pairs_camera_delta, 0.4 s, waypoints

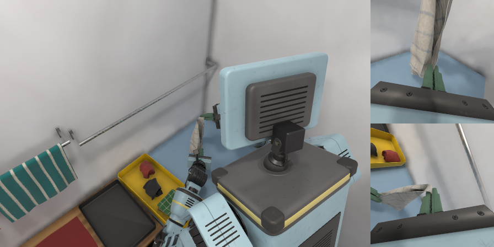R 88 -32 1131, -82 3 57, -21 -95 -25, 2. L 82 145 1215, 13 -46 88, 99 11 -9, 2. Base. Camera 1099, 2 -72 -70

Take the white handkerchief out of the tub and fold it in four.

R: position x=+22 y=+0 z=+15 rotation rx=+0.5 ry=+4.3 rz=+0.8 grip=+1 | L: position x=-22 y=-3 z=-8 rotation rx=-3.9 ry=-7.0 rz=+9.8 grip=+1 | base forward=+0 left=+0 turn_left=+0.0
